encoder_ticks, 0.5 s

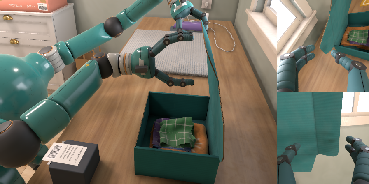R joints 139 57 -73 104 14 -74 84, 714 -46 1120, 99 8 13, -13 0 99, 112, tips 0 -65 146, 12 64 147, -12 64 147. L joints 136 73 -52 53 -76 79 -146, 734 292 1088, 63 -51 -59, -78 -44 -45, 39, tips 0 29 145, 12 -28 146, -12 -28 147. Torso joints 231. Base. Camera 726 -640 1382, -20 83 -53, 97 23 0
3624,2697,1213,3228,2203,1207,3001,112,0,-65,146,12,64,147,-12,64,147,3594,2880,1459,2656,1179,2949,390,39,0,29,145,12,-28,146,-12,-28,147,231,0,0,2048

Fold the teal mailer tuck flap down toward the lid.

3641,2627,1218,3123,2227,1233,2970,113,0,-65,146,12,65,146,-12,64,146,3595,2880,1459,2656,1179,2950,390,39,0,29,145,12,-28,146,-12,-28,147,231,0,0,2048
